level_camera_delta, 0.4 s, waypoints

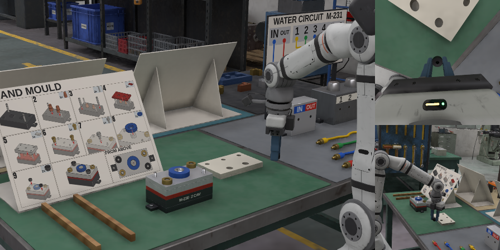R 249 567 1560, 0 100 0, 28 0 96, 25. Base. Camera 624, 0 30 95, 100 -1 0

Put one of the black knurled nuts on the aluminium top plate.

R443453451500450500476 B500500500
